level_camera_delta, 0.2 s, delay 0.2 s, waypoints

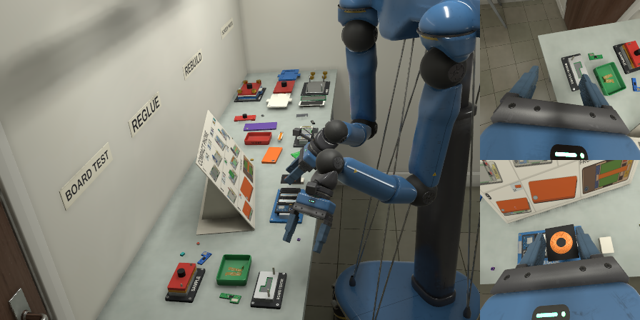R 72 838 1452, -70 71 12, 17 -1 99, 59. L 68 797 1024, -43 71 -56, -79 0 61, 80. Base. Camera 937, -6 46 88, 99 12 0

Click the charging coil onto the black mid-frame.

R489520470499503501498 L500500500 B500500500
